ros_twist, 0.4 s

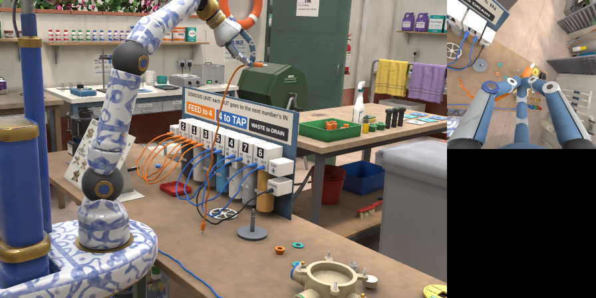R 555 -19 612, 58 -34 -74, -13 -93 34, 0, tips 0 -8 146, 5 3 144, -8 6 147. Base. Camera -477 -1169 741, 61 75 -26, 78 -62 4

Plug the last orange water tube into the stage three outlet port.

twist: {linear: {x: -0.020, y: 0.223, z: -0.178}, angular: {x: 0.11, y: 0.17, z: 0.14}}
gripper: {position: 0.000}
thumb: {thumb_x: 0.000, thumb_y: 0.000, thumb_z: 0.000}
index: {index_x: 0.000, index_y: 0.000, index_z: 0.000}
middle: {middle_x: 0.000, middle_y: 0.000, middle_z: 0.000}
cmd_vel: {linear: {x: 0.000, y: 0.000}, angular: {z: 0.000}}
